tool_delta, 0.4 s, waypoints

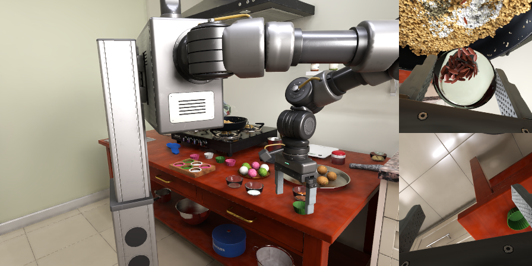R 244 335 635, 0 100 0, -33 0 94, 110. L 154 202 1522, 67 74 4, 33 -34 88, 70. Base. Camera 451, -1 21 98, 100 4 0

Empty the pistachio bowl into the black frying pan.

R500500500 L508499495493466490496 B500500500
